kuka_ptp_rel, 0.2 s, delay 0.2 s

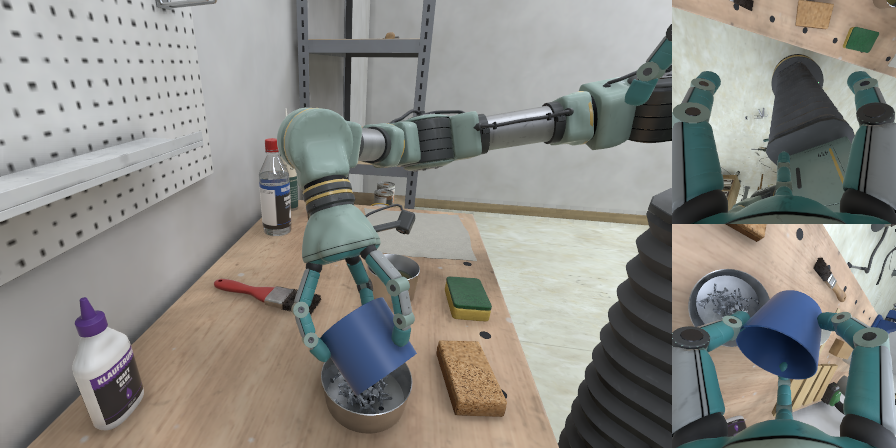R joints 73 43 -61 69 -109 102 126, 603 -247 133, 6 56 -82, 70 57 44, 83, tips 0 -50 146, 42 25 146, -43 25 146. L joints 124 5 -83 88 -99 124 -45, 379 -55 395, 0 0 -100, 0 -100 0, 142, tips 0 82 147, 71 -41 147, -71 -41 147. Torso joints 415. Camera 808 2 415, -50 -76 -41, -84 55 1

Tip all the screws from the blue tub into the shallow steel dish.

R: PTP_REL {A1 3.31, A2 -0.20, A3 -3.90, A4 -1.97, A5 -3.15, A6 0.79, A7 -7.31}
R: GRIP(68.6)
